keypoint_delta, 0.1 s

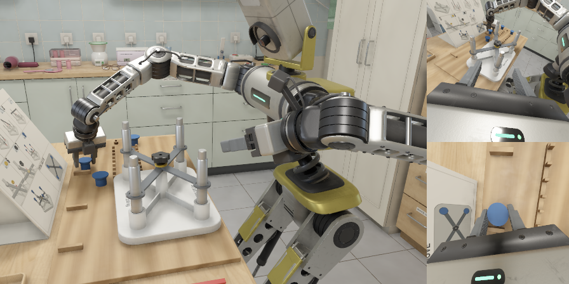R -398 469 1051, -24 89 38, 84 0 54, 41. L 59 232 621, -58 40 71, 78 0 63, 68. Base. Camera 507, 1 35 94, 100 -2 0

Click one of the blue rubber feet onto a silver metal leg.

R501486499503500503496500498 L500500500 B500500500
